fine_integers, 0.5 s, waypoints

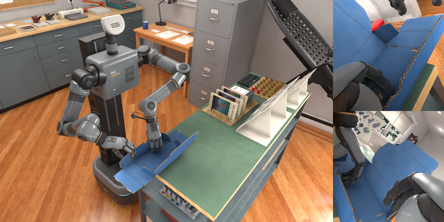R 499 -309 954, 28 21 -94, 73 58 35, 45, tips 17 16 123, 26 77 125, 6 78 125, -15 78 121. L 494 -135 880, -5 2 -100, -89 45 5, 40, tips 17 -19 123, 26 -78 124, 6 -73 124, -15 -71 121. Base. Camera 1149 -772 1786, -53 61 -59, 75 67 1
49895,-30936,95379,12811,26429,4689,4498,1725,1616,12321,2632,7739,12456,560,7789,12505,-1536,7798,12102,49407,-13542,87988,16295,-26454,-615,4045,1735,-1861,12340,2639,-7802,12415,560,-7310,12427,-1473,-7111,12137,0,0,0

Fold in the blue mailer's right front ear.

48221,-31375,89621,13558,25166,5984,4505,1725,1608,12320,2618,7717,12433,560,7783,12509,-1549,7847,12096,49274,-13080,86544,16284,-26284,-1230,4043,1712,-1890,12338,2639,-7734,12471,560,-7379,12483,-1500,-7101,12141,-1,-1,0
